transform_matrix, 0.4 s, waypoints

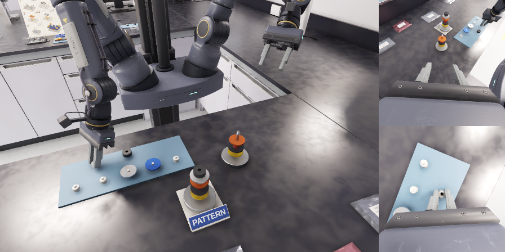R 418 -359 25, 16 -33 -93, -89 -45 0, 16. L 416 235 219, 43 -61 -67, -82 -57 0, 53. Base. Camera 961 -252 528, -73 27 -63, 37 93 -3
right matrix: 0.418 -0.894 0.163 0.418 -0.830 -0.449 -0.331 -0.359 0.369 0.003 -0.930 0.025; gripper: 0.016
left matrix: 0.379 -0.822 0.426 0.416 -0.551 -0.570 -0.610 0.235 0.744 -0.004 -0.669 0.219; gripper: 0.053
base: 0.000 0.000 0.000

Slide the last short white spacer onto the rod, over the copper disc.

right matrix: 0.419 -0.893 0.164 0.423 -0.830 -0.450 -0.331 -0.343 0.369 0.002 -0.929 0.074; gripper: 0.009
